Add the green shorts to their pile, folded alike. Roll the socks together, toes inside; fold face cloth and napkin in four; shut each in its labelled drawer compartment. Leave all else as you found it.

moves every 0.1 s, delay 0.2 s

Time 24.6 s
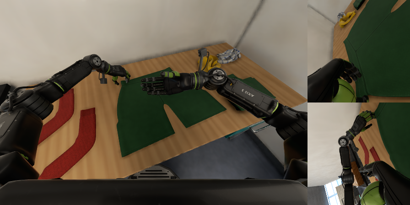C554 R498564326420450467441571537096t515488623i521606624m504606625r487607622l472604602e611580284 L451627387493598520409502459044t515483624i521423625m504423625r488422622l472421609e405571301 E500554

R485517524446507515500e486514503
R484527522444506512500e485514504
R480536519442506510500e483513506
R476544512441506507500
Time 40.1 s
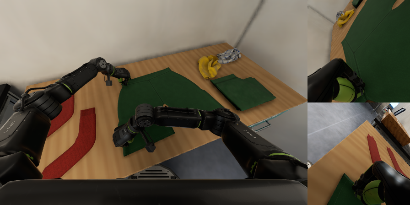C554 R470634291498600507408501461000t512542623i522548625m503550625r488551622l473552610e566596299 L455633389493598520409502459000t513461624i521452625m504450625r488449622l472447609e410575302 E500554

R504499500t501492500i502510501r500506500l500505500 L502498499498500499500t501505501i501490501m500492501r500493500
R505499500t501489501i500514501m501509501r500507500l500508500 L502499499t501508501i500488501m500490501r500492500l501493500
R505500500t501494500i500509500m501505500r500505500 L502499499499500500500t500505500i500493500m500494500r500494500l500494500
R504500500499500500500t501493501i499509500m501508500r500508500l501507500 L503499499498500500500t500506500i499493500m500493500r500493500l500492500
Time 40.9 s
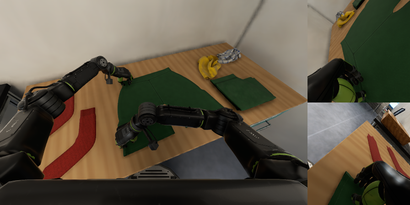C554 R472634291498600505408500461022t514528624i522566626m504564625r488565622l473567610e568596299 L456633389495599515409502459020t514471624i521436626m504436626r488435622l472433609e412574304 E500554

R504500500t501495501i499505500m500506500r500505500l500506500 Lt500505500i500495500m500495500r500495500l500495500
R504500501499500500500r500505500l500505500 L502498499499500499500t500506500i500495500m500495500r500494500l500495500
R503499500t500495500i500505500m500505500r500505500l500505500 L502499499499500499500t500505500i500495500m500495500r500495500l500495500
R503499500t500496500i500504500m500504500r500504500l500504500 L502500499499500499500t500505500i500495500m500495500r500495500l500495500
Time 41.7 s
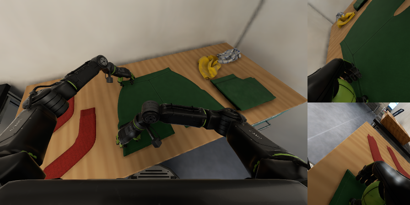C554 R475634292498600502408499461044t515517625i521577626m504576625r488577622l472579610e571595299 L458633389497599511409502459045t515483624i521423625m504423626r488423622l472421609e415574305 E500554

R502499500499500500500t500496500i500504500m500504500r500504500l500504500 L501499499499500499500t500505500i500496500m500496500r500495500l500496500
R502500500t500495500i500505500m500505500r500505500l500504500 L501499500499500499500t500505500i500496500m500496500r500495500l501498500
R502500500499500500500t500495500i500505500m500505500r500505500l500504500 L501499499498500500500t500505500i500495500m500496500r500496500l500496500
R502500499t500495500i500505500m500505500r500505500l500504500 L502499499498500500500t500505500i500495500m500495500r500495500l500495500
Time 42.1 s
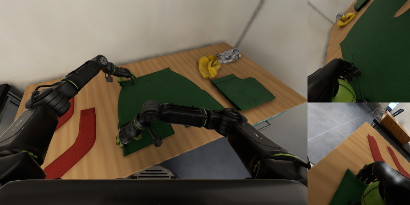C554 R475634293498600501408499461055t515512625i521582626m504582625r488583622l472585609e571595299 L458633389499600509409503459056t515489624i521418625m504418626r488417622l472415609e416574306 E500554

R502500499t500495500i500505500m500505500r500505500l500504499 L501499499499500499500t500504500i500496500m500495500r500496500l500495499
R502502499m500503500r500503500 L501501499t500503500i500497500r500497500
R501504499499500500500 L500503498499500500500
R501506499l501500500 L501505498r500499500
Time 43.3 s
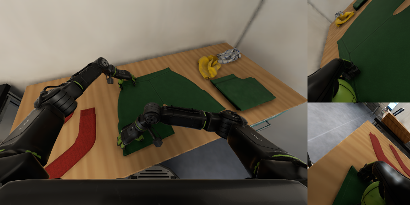C554 R476639293498600499408498461070t515504625i521589626m504589625r488590622l473592608e572597297 L458638389500600506409503459069t514495624i521411625m504411626r488410622l473411609e420576307 E500554

Rt501500500
Ri500501500r500497500l500497501 Lt501499500i500501500r500504500l500501500
Rt501510500i500495500m500497500r500495500l500494501 L502500499t500493500i500503500m500502499r500506500l500503500
R502502499500500500500t501522499i500489500m500494499r500495500 L503501499t501487500i500507500m500503499
R503502500t502533496i499483499m500490499 L503501499500500501500t501477498i500512500m500506499r500504500l499500499
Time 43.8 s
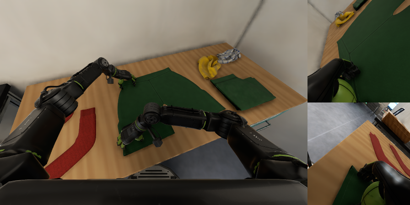C554 R476639293498600499408498461070t515504624i521589626m504589625r488589622l473591609e572597297 L458638389500600506409503459069t515495624i521411625m504411626r488411622l473412609e421576307 E500554

R503502500500500500500t502532494i499484498m500489499r500495500l500496500 L502501499t502471496i500516499m500509500r500504500l499500498
R503502499t502521495i500487498m500488499r500489500l500490500 L502501500t501480497i500514499m500509500r500506500l499503498
R503501499t501506499m500491500r500488500l499491500 L501501500t500492498m500507500r500507500l499504499
R503500500t500494502i500499500m500497500r500494500l500495500 L501501499t499504501i500503500m500502500r500504500l499502499
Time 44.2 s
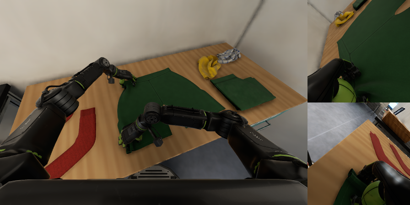C554 R476640293499600500408499461030t516532622i520574625m504579624r488584622l473585609e572597297 L459638389500600506409502459040t516474623i521420625m504417624r488417622l473417611e422576308 E500554

R503500500t499484504i500506501m500503501r500501500l500501500 L501501499t499514503i500497501m500499501r500499500l500499500
R503500500t499477504i500512502m500508501r500507500l500506500 L501501499t499519503i500494501m500497501r500497500l500497500
R503500500t499482503i501509502m500505502r500504500l500503500 L501501499t499513502i500495501m500499501r500499500l500499500
R503501501t499484502i501507501m500504501l500502500 L502501500t500508500i500496500m500499500
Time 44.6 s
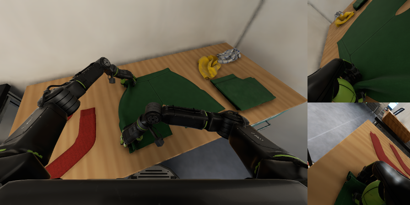C554 R477640293498600500408498461023t516533622i521569624m504573624r488574622l472577610e573597297 L460639390500600506409502459031t516471623i521426625m504423625r488423622l472421609e423576308 E500554

R503502501i500502500m500498500r500498500l500498500 L503501500t500502500i500499500m500502500r500502500l500503500
R504502501i500501500 L503501500r500502500
R504502501t500499500i500496500m500495500r500497500l500497500 L503501500t500497500i500501500m500504500r500503500l500503500
R504502501t501511498i500494499m500498499r500495500l500496500 L503501500t501488499i500505500m500502500r500506500l500505500
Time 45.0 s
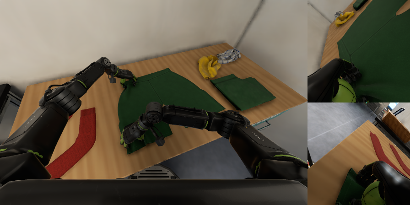C554 R478639294498600500408498461047t515517624i521579626m504579626r488578622l472580610e574597297 L461638390500600506409502459046t515484624i521424625m504422625r488422622l472420609e424576309 E500554

R505502501t502523495i500489498m500496499 L503501500t502476495i500510498m500504499l500505500
R504502501t503533491i499485497m500493498l500497500 Lt503468491i499515497m500507498r500505500l500505500
R503501500t502526492i499487497m500492498r500497500l500497500 L502500500i499514497m500508498r500505500l500505500
Rt501511497i500492499m500494499r500495500l500495500 L501500499t500492498i500507499m500505499r500505500l500505500
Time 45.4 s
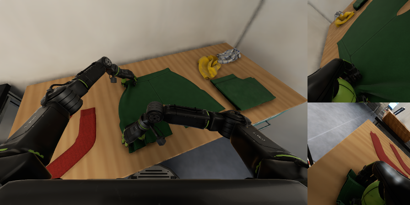C554 R479640294499600500408499461033t515525623i521573625m504575625r488573622l472576610e575596297 L462639391500600506409502460032t516474623i521429625m504426625r488427622l472425609e425575309 E500554

Rt499497502i500498500m500496500r500494500l501493500 Lt498506504i500502501m500503501r500506500l500506500
R500500499t499492504i500499501m500498501r500494500l501494500 Lt498509505i500501501r500506500l500505500
Rt499491504i500500501l500495500 Lt498509504i500500501l500505500
Rt499492504i500501501m500500501r500497500 Lm500501501r500504500l500504500
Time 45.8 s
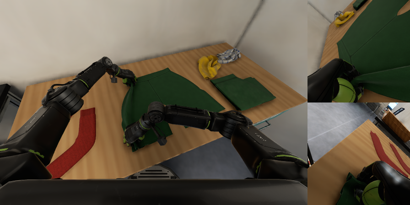C554 R480640294499600500408498461005t517545618i521563624m504567623r488568622l472570610e575597297 L462639391500600506409502459006t517456619i520438623m504434623r488433622l472432609e426575309 E500554

Rt499494503i500502501r500497500l500497500 Lt499504502r500503500l500503500
Rt499495502m500500501 Lt500504501i501499501
Rr500498499l500498500 Lr500502500l500502500
Rr500498499 Lm500501500
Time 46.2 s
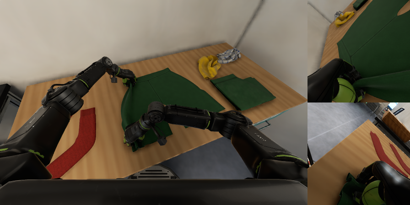C554 R479640294498600499408498461012t516537622i520563624m504566624r488564622l472565610e575597297 L462639391500600506409502459014t515465623i520438624m504435625r488439622l472437609e425575309 E500554

Rt500496501
Rt500496501r500499500 Lt500501500
Rt500495501i500502500 Lt500502500m500499500
Rt499493502i501504501m500502501r500503500l500503500 Lt500504501i500496501m500498501r500496500l500496500
Rt499490502i501506501m500504501r500508500l500507500 Lt500507501i500493501m500495501r500491500l500492500
Rt500489502i500506501m500505501r500509500l501508500 Lt500507501i500492501m500494501r500489500l500491500
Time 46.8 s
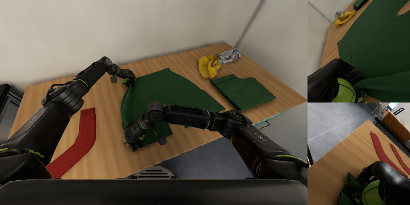C554 R479640294498600499408498461014t516535623i520563625m504566625r488561621l472563610e575597297 L462638391500600506409502459016t515468623i521438625m504436625r488441622l472439609e426575309 E500554

Rt500489501m500504500l500507500 L501501499t500506500i500492500m500495500l501492500
Rt500489501i500503500m500503500 L501501499t499505500i500493500m500496500
Rt500490500i500503500r500501500 Li500494500l500497500
Rt500491500 Lm500498500
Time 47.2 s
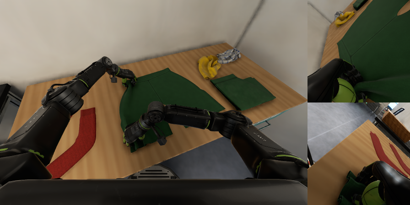C554 R479639295498600500408498461026t515529624i521569625m504570625r488570621l473571610e575596297 L462638391500600506409502459028t515475624i521433625m504431625r488430622l472430609e426575309 E500554

Rt500501500i500499500r500495500l500494500 Lt500498500i500498501m500500499r500505500l500504500
Rt501512498i500494499m500497499 Lt501487497i500505499m500503499
Rt502524494i500488497m500494498 Lt502476494i500511498m500507499
Rt503530490i500485496m500492498 Lt503471490i500515496m500508498
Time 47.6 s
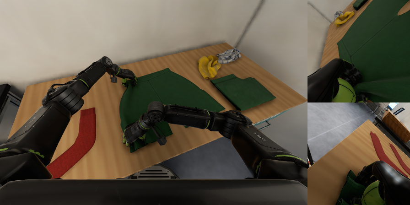C554 R479639294499600500408499461034t515522624i521571625m504571625r488571621l472573610e575596297 L462638391500600506409502459033t515477624i521429625m504429625r488429622l472427609e426575309 E500554

R501501499t502519494i500490498r500499500 Lt502481494m500507499r500502500l500502500
Rt500504500i500497500r500497500l501498500 Lt500496499i500505499r500504500l500504500
Rt500497502i500499500m500499500r500496500l501497500 Lt499504502i500502500m500502500l500505500
Rt500496502i500499500m500499501l500496500 Lt499505503i500501501m500501501r500504500
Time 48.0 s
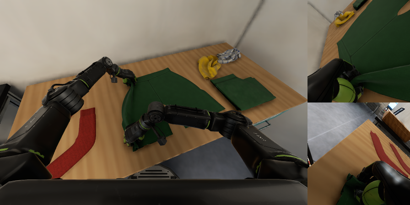C554 R480640294499600499408498461002t516545618i521561623m504565623r488565621l472567610e575597296 L462639391500600506409502459002t517454618i521438623m504436623r488434622l473432609e426575309 E500554

Rt500494502i500500501m500500501r500499500l500499500 Lt499506503i500500501m500500501r500501500l500501500
Rt499491503i500502501r500501500l500501500 L501499499t499509503i500499501m500499501r500499500l500498500
R501500499t499488503i500504501m500501501r500503500l500503500 Lt499511503i500497501m500498501r500497499l500497500
Rt499490503i500504501 Lt499510502i500497501l500497500
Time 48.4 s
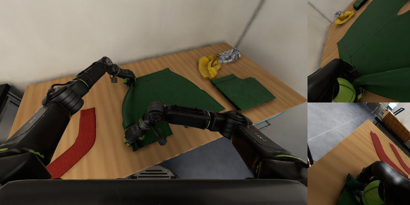C554 R480640294498600499408498461006t516541621i521561624m504564624r488562621l472564610e576597297 L462639391500600506409502459006t516459621i521438624m504438624r488438622l473436609e426575309 E500554

Rt499490502i500504501m500501501 Li500496501m500498501r500498500
Rt500497501r500496500l500496500 Lt500499500i500497501m500499500r500505500l500505500
R501501500t501507498i500497499m500498499 L502500499t501492499i500501500m500501500
Rt502516495i500492498m500496498 Lt501486496i500504499m500503499
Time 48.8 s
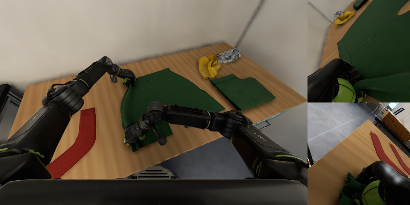C554 R480640294498600499408498461015t515534623i521563625m504564625r488565621l472566610e576596297 L462638391500600506409502459018t515469624i521437625m504437625r488436621l472433610e426575309 E500554

Rt502519493i500490497m500495498 Lt501482494i500507498m500504498
Rt501513495r500499500 Lt501489497i500505499m500503499
Rt501510496i499494498m500496499r500498500l500499500 Lt500495499l500501500
Rt502515494i499491497m501495499 Lt501489496i499507498m500504500r500501500
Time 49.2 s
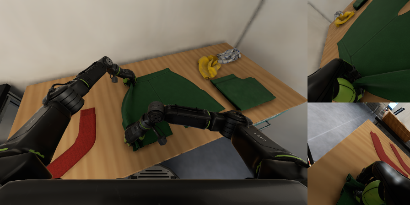C554 R480640294499600499408499461004t516542621i521559624m504562624r488561621l472562610e576596297 L462639391500600506409502459007t516461622i521439624m504438624r488441621l472438609e426575309 E500554

Rt502516493i499490497l500498500 Lt501487494i499509497m500505499r500502500l500502500
Rt502517492i500489496m500494498r500499500 L501500499t502481491i499512496m500507498
Rt502518492i500488496m500494498r500498500l500498500 Li500513495r500502500
R501500500i500487496 Lt502480490m501507497l500501500
Rt502518491m500493498 L501500499i500514495m501507497r500502500l500501500
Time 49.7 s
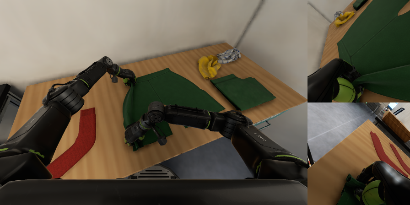C554 R480640294499600499408498461001t516544621i520559624m504560624r488559621l472560610e576597297 L463639391500600506409502459001t516456621i520440624m504440624r488442621l472440609e426575309 E500554

Rt502519491i499486495r500498500l500498500
R501500499 Lt502480490l500501500
Ri499486495m501492498
Rt502520490i499485495m501492497r500499500 Lm500508497
Rr500499500l500499499
hold
Rt503521490i500484494r500499500l500499500 Lt502479490i499515495
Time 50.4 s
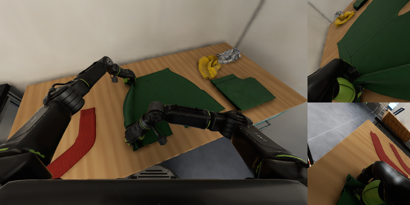C554 R480640295498600499408498461000t516544621i520559625m504559625r488555622l472557609e576596297 L463638391500600506409502459001t517456621i521440624m504441625r488444622l472442609e427575309 E500554

Rr500499500 Lr500501500
Rm501492497 Ll500501500
Rr500499500 Lr500502500
Rl500499500 Lt502478489m501508497
R501499499t502522489 L501498499
R501496499m500491496 L501496499
R501492499 L501492499i498515494l500501500
R501489499r500499500 L501488499i498516494m500509496e495493501
R501488499 L502487498
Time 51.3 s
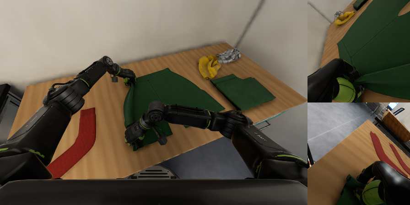C554 R480639294499600499408499461000t516544622i520559625m505559625r487554622l472556609e576596297 L463638391500600505409502459001t517456622i522440625m505441625r487445622l472443609e426575309 E500554

R501488499 L502487498
R500488499 L501488499
R500490499 L501489499
R500492499 L501491499
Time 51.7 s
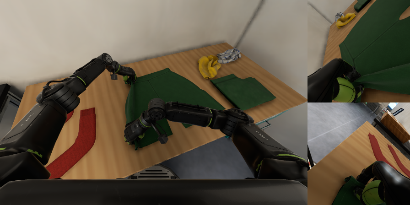C554 R480634294499600499408499461000t516544622i520559625m504559625r487553622l472556609e576594298 L463633391499600506409502460000t516456622i520440625m504442625r487445622l472444609e423572309 E500554

R501494499 L501494499
R501496499 L501496499
hold
hold
